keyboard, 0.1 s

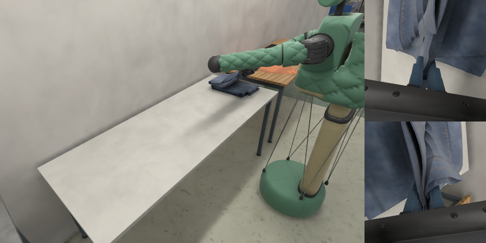R 567 775 1954, -54 77 33, -56 -62 54, 15. L 464 777 1843, -35 77 52, 57 62 -54, 9. Base. Camera 955, -3 56 83, 100 5 0

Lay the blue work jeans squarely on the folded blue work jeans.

R> d3 f6 s2 i1 j1 x5 L> d3 f6 s2 i1 j1 x2
